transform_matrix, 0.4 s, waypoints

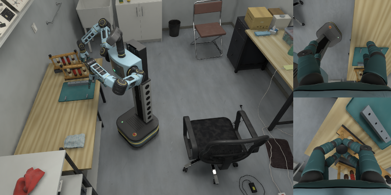R 187 -514 966, 0 0 -100, 99 10 0, 0, tips 20 -7 130, 19 8 130, -19 8 130, -19 -9 130. L 349 36 1126, 0 0 -100, 81 -59 0, 112, tips 19 66 131, 19 -66 131, -19 -66 131, -19 66 131. Base. Camera 784 1250 2262, -41 -54 -74, -76 65 -5
right matrix: -0.103 0.995 -0.001 0.187 0.995 0.103 -0.001 -0.514 -0.001 -0.001 -1.000 0.966; gripper: 0.000; thumb: 0.020 -0.007 0.130; index: 0.019 0.008 0.130; middle: -0.019 0.008 0.130; ring: -0.019 -0.009 0.130
left matrix: 0.588 0.809 -0.001 0.349 0.809 -0.588 -0.001 0.036 -0.002 0.000 -1.000 1.126; gripper: 0.112; thumb: 0.019 0.066 0.131; index: 0.019 -0.066 0.131; middle: -0.019 -0.066 0.131; ring: -0.019 0.066 0.131
base: 0.000 0.000 0.000

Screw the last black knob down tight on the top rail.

right matrix: -0.614 0.789 -0.002 0.186 0.789 0.614 0.000 -0.514 0.001 -0.002 -1.000 0.968; gripper: 0.021; thumb: 0.018 -0.018 0.131; index: 0.019 0.019 0.132; middle: -0.019 0.019 0.131; ring: -0.019 -0.019 0.131
left matrix: 0.589 0.808 -0.005 0.348 0.808 -0.589 -0.004 0.037 -0.006 -0.002 -1.000 1.126
